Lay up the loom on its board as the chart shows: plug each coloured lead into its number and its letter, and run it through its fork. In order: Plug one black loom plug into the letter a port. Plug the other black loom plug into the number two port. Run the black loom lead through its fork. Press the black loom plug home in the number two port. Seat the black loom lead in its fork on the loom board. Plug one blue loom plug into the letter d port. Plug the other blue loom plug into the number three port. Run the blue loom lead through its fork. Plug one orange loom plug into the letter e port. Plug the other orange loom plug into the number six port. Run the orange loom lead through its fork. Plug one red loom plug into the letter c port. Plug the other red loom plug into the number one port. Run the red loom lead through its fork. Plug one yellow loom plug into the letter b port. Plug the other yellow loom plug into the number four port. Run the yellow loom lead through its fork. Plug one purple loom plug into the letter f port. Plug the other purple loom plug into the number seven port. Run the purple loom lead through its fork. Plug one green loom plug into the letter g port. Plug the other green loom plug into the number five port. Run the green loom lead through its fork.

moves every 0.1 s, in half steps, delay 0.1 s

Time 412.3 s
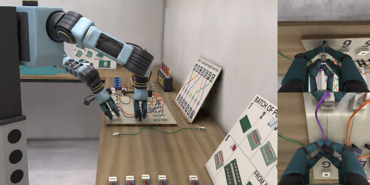C513 R504614617500600500491500600001t518493630i519510630m481509630r481492630e500540543 L473613617551585511490493599003t518510631i519490631m481487632r481512632e391554663

L500516503
L500520503
L500522503
hold
L500518503
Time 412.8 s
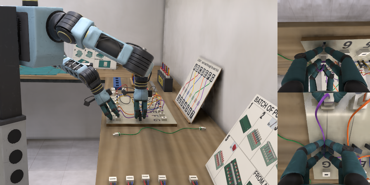C513 R504614617500600500491500600001t518493630i519510630m481509630r481492630e500540543 L473614617551585511490493599003t518510631i519490631m481487632r481512632e391554663

R500502500 L500516503
hold
Lm500537475
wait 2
L500506503
L501498501
L501496501
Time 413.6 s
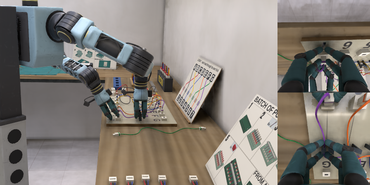C513 R504614617500600500491500600001t518493630i519510630m481509630r481492630e500540543 L473614617552585511490493599003t518510631i519490631m481487632r481513631e391554663

hold
hold
hold
Rt500485501i500511501m500512502r500487502 L500504500t500512500i500488500m500527481r500474481
Rt500482500i500512501m500515501r500485501 L500508500t500518500i500482500m500519485r500481485
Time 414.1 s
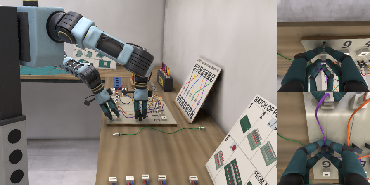C513 R504614617500600500491500600001t518493630i519510630m481509630r481492630e500540543 L473614617550586511490493599003t518510631i519490631m481487632r481512631e391554663

Ri500513501m500515501r500485501 Lm500516487r500485487
Rt500497500i500504500m500505500r500495500 L497506500i500490500m500513489r500487490
Rm500499500r500501500 Li500490501m500512491r500490492
Rt500503500i500498500 Li500488501m500510493r500492494
Rt500502500 Lt500501500i500487502m500507496r500495496
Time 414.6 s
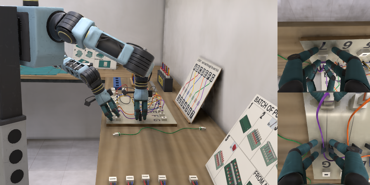C513 R504614617500600500491500600026t518478631i519521631m481521631r481478631e500540543 L474614617550586511490493599031t518527631i519480629m481486627r481513627e391554663

Li500486503m500505498r500497498
Li500486503m500503499r500499500
Li500486503m500500501r500502501
Li500486502m500498501r500504502
Li500487502m500496502r500506502
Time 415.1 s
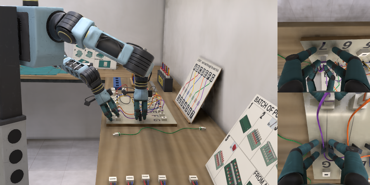C513 R504614617500600500491500600023t518480631i519520631m481520631r481480631e500540543 L473614617550586511490493599038t518528631i519474630m481485627r481515627e391554663

Lm500494502r500509503
Lm500490503r500510503
Lm500491502
Lm500493502
hold
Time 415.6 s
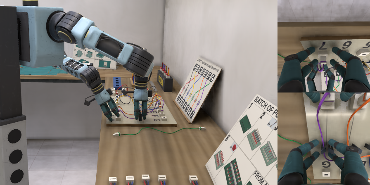C513 R504614617500600500491500600023t518480631i519520631m481520631r481480631e500540543 L473614617550586511490493599041t518528631i519471631m481476630r481526630e391554663

hold
R499492499 L491498497i500491501
R499480499 L482488496
R499462499 L467472494i500494501
R497446500 L455454493i500504500
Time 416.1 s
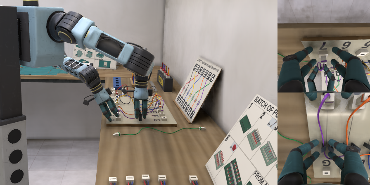C513 R504612617500600500491500600023t518480631i519520631m481520631r481480631e500539543 L471613617550586511490493599048t518528631i519463632m481472631r481527631e391554664

R497428500 L452440493i500508499
R497414500 L457432493i500508499
R497396500e512458490 L472422495
R499386499e513456493 L483416498
R499396499e510466498 L493426499
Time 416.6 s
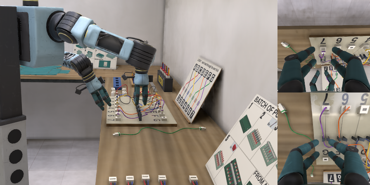C513 R504594617500600501491499600023t518480631i519520631m481520631r481480631e502534541 L463598615551586511490493599041t518528631i519471631m481472631r481527631e389551669

R497422497 L496444499
R496456499 L499468499
R497480500
hold
hold
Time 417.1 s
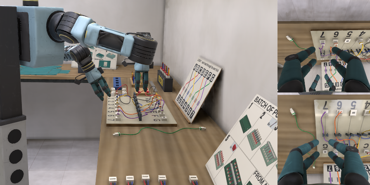C513 R504581617500600500491500600023t518480631i519520631m481520631r481480631e503529540 L463589615550586511490493599041t518528631i519471631m481472631r481527631e390548671

hold
hold
B502495494
B505485484
B508475473
B510465463
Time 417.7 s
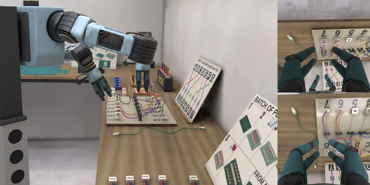C513 R507580614500600500493500600023t518480631i519520631m481520631r481480631e505529537 L465588613551586510492493599041t518528631i519471631m481472631r481527631e395548669

B512457454
B514451448
R498502496 B515447443
B515444440
B515444440
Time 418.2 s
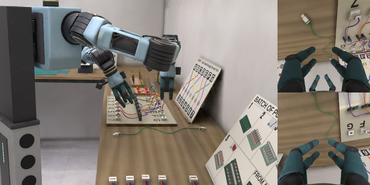C513 R534581580500600500511500599023t518480631i519520631m481520631r481480631e518529505 L493589586551586501510493599041t518528631i519471631m481472631r481527631e433548654

B515446442
B514450446
B513455452
B511463460
B509472470
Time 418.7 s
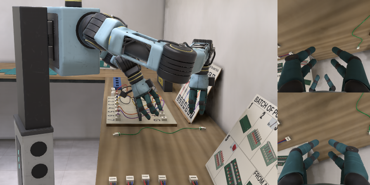C513 R557581533500600500532500595023t518480631i519520631m481520631r481480631e525529464 L518589548550586490531493595041t518528631i519471631m481472631r481527631e474548628

B506482480
B502492491
hold
hold
hold
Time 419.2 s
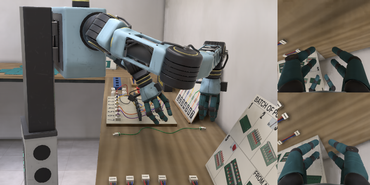C513 R561581519500600500538500593023t518480631i519520631m481520631r481480631e526529451 L524589536550586487537493593041t518528631i519471631m481472631r481527631e485548619

hold
hold
hold
hold
R494502497 L505502513508510497500t500494500i500505500m500505500r500495500
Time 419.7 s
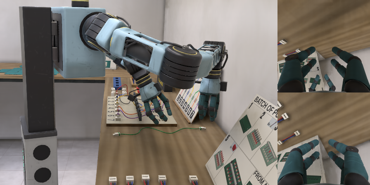C513 R562581519500600500538500593023t518480631i519520631m481520631r481480631e526529452 L524589536550586487537493593041t518528631i519471631m481472631r481527631e485548619

R491504495 L513504527518524495500
R487504490 L524506548534544491500t500494500i500505500m500505500
R481506488 L533508564545560488500t500496500i500505500m500505500r500496500
R478506485 L540510577553570487500t500497499i500504499m500504499
R477508484 L544510581558574489500t500492498i500512497m500512497r500489497
